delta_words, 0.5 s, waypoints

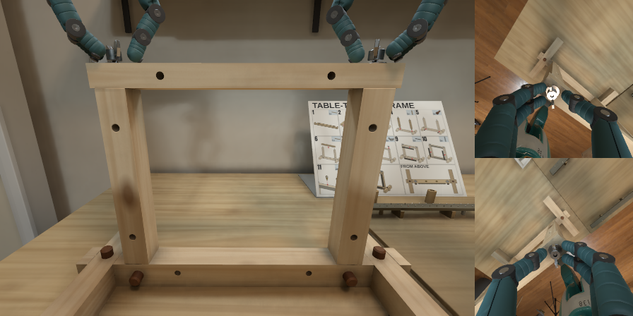R 161 -61 267, 0 100 0, 77 0 -64, 22, tips 0 -19 146, 12 20 147, -12 20 147. L -141 -61 267, 0 100 0, 80 0 60, 23, tips 0 20 145, 12 -19 147, -12 -19 147. Base. Head 0 15. Camera 266, 0 27 96, 100 0 0

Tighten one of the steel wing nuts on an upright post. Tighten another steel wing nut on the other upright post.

R right 0 tipaway 0 close 19t500508500i500489500m500491500 L right 0 cw 1 close 18t500491500i500511500m500509500 B500500500 E500500
